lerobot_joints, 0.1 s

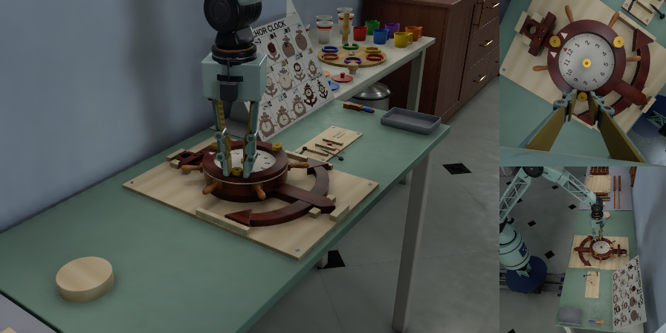R joints -3 41 94 0 45 -111, 855 43 93, 0 0 -100, -91 -41 0, 31. Torso joints 38. Base. Camera 175 898 657, 53 -71 -46, -80 -60 -1
{"j1.pos": -3.0, "j2.pos": 41.4, "j3.pos": 93.9, "j4.pos": 0.0, "j5.pos": 44.6, "j6.pos": -111.5, "grip.pos": 18, "t1.pos": 38.4, "forward.pos": 0.0, "left.pos": 0.0, "turn_left.pos": 0.0}

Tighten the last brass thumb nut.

{"j1.pos": -3.0, "j2.pos": 41.4, "j3.pos": 93.9, "j4.pos": 0.1, "j5.pos": 44.6, "j6.pos": -131.0, "grip.pos": 18, "t1.pos": 38.4, "forward.pos": -0.1, "left.pos": 0.0, "turn_left.pos": 0.0}
